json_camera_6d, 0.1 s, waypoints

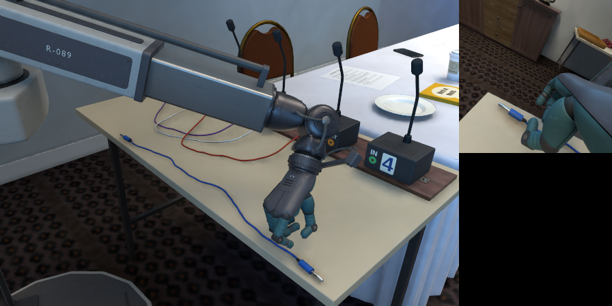R 127 171 728, 17 94 30, -77 32 -55, 10, tips 17 27 104, 18 69 105, 7 36 87, -9 32 78, -19 32 70. Base. Camera 549, -1 -87 -49
{"arm": {"position": [0.127, 0.171, 0.728], "rotation": [0.611, 0.132, -0.780, -0.772, 0.317, -0.551], "gripper": 0.010, "thumb": [0.017, 0.027, 0.104], "index": [0.018, 0.069, 0.105], "middle": [0.007, 0.036, 0.087], "ring": [-0.009, 0.032, 0.078], "little": [-0.019, 0.032, 0.070]}, "base": [0.000, 0.000, 0.000]}

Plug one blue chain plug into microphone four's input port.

{"arm": {"position": [0.138, 0.199, 0.727], "rotation": [0.564, 0.151, -0.812, -0.810, 0.293, -0.508], "gripper": 0.010, "thumb": [0.017, 0.028, 0.104], "index": [0.018, 0.068, 0.105], "middle": [0.007, 0.036, 0.087], "ring": [-0.009, 0.032, 0.077], "little": [-0.018, 0.033, 0.071]}, "base": [0.000, 0.000, 0.000]}
